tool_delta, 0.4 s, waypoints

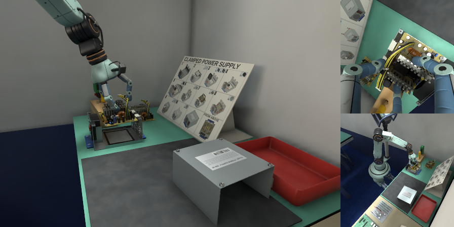R -172 204 735, 34 93 16, -84 38 -39, 62, tips 0 -34 146, 37 21 146, -36 20 146. Base. Camera 330, 0 31 95, 100 -1 0

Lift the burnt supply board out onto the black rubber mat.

R536487473498507516485t500512497i478490493m521490493 B500500500
